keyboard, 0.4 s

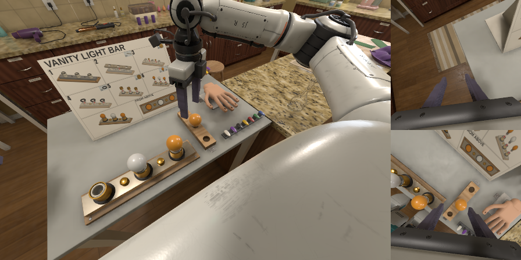R -17 326 361, 0 100 -1, 42 1 91, 77. L -569 342 158, -23 94 25, 92 13 36, 57. Base. Head -32 52. Camera 1331, 0 78 62, 100 0 0

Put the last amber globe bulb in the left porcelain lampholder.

R> d13 f23 w16 q11
